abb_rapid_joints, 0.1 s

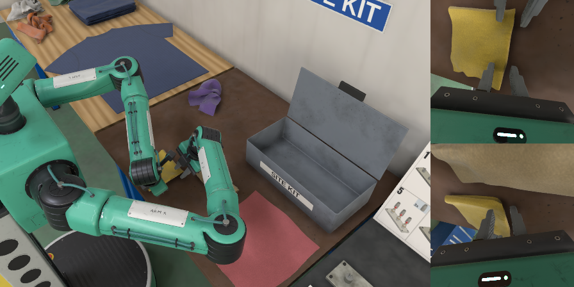R joints 84 53 -92 115 -69 75 -126, 454 -167 28, -31 38 -87, -2 -92 -39, 28. L joints 96 -21 -103 97 87 -103 113, 363 -165 29, 32 36 -87, 0 -92 -38, 28. Torso joints 513. Base. Camera 48 -903 1012, 42 56 -71, 78 -62 -2
T_ROB_R: MoveAbsJ [83.7,53.3,-91.7,114.8,-68.7,75.2,-125.5], vmax, fine, tool0;
T_ROB_R: g_MoveTo 28.5;
T_ROB_L: MoveAbsJ [96.5,-20.8,-102.5,97.3,86.6,-102.7,113.1], vmax, fine, tool0;
T_ROB_L: g_MoveTo 28.4;
Set_torso [512.8];
Set_base [0.0,0.0,0.0];

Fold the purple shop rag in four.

T_ROB_R: MoveAbsJ [84.3,54.9,-91.5,114.7,-68.3,77.3,-126.3], vmax, fine, tool0;
T_ROB_L: MoveAbsJ [96.4,-22.0,-101.6,95.3,86.3,-102.3,112.5], vmax, fine, tool0;
Set_base [0.0,-0.2,0.0];
